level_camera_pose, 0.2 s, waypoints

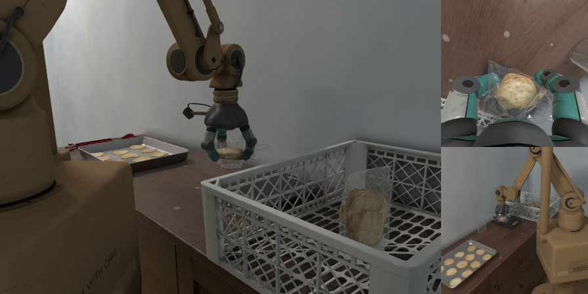R 9 213 854, -1 100 0, 75 0 66, 66, tips 0 -37 119, 39 23 120, -41 24 120. Camera 308, -1 23 97, 100 3 0
R502553463499600500575500566066t500500500i500500500m500500500

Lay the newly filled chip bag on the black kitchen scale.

R512553457500600500577500564051t500505498i489493497m513492497
